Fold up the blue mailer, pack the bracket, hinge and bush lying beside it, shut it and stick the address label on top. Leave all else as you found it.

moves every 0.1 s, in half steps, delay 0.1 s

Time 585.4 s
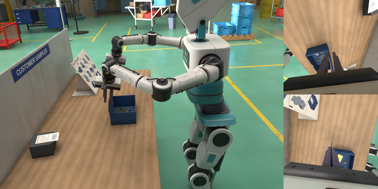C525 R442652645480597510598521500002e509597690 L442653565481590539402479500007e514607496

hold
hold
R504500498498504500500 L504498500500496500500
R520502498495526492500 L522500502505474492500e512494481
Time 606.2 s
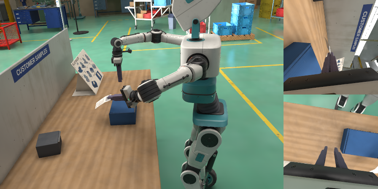C525 R451659656500600500500500400029e518593690 L441659591415523547471404495000e500607494

L583500569495506492500e461510559
L585498569497508492500e460506573
L572498558497506492500e468510570
L538500531
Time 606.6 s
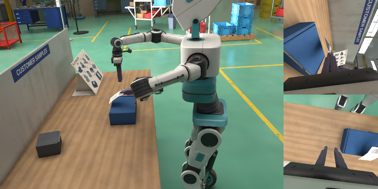C525 R451659656500600500500500400029e518593690 L460659606419530550464407499000e492609507

hold
hold
hold
hold
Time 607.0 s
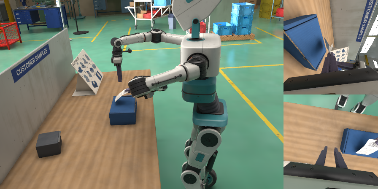C525 R451659656500600500500500400029e518593690 L465659610420533550463407500000e489610512

R493506459500500506500 L494518502
R487514417499500510500 L488536501
R486518399501500512500 L494538500
R486516399501500512500 L504532500
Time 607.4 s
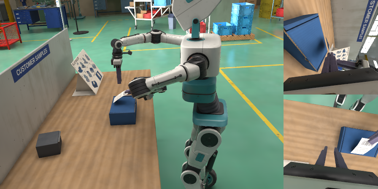C525 R450661647496600500500500400029e516593686 L463663611420532550463407500000e490613513

R486514403501500514500e484500445 L512528501
R486516403499500514500e487500443 L514528499
R486522405499500514500e487508439 L512528499e499516510
R485530412499502512500e489516439 L512528499e499516512
